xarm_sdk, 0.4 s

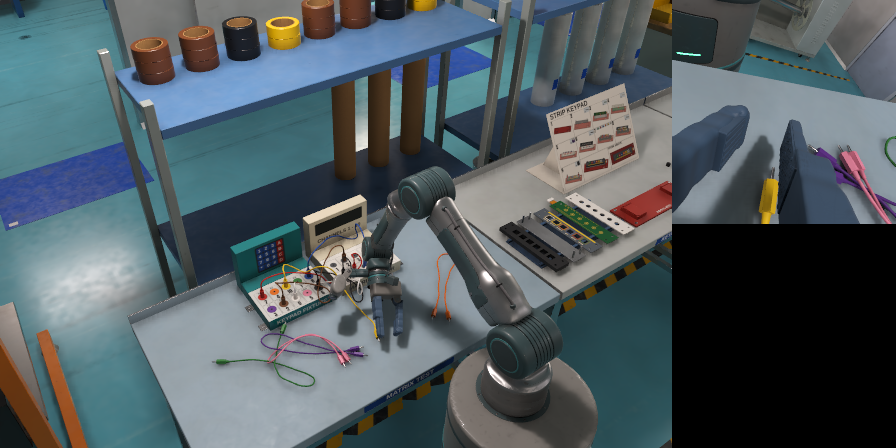R 398 107 49, -75 47 -46, 44 88 19, 32. Base. Camera -483 817 1347, 65 -42 -63, -57 -82 -3
arm.set_servo_cartesian([398.3, 107.2, 48.7, 157.8, -59.9, 172.9])
arm.set_gripper_position(304)
base.move(0.0, 0.0, 0.0)

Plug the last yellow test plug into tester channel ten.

arm.set_servo_cartesian([404.7, 104.4, 55.6, 155.7, -65.7, 176.0])
base.move(0.1, 0.1, 0.0)
